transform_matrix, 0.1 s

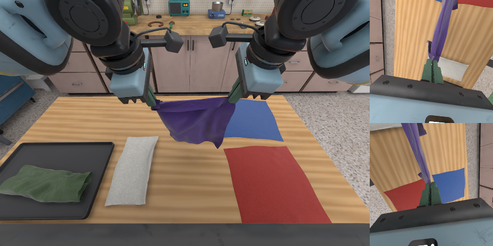R 449 -121 1137, 30 11 -95, 95 -3 30, 3. L 444 83 1131, 29 -12 -95, -96 -1 -29, 3. Base. Head 0 49. Camera 168 0 1359, 66 0 -75, 0 -100 0
right matrix: -0.007 0.955 0.297 0.449 0.994 -0.026 0.108 -0.121 0.111 0.296 -0.949 1.137; gripper: 0.003
left matrix: -0.025 -0.955 0.294 0.444 -0.993 -0.011 -0.119 0.083 0.117 -0.295 -0.948 1.131; gripper: 0.003
base: 0.000 0.000 0.000
head: -0.001 0.849

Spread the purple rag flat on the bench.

right matrix: -0.004 0.962 0.272 0.440 0.994 -0.026 0.108 -0.119 0.111 0.270 -0.956 1.137; gripper: 0.006
left matrix: -0.022 -0.963 0.269 0.435 -0.993 -0.011 -0.119 0.084 0.118 -0.270 -0.956 1.131; gripper: 0.006
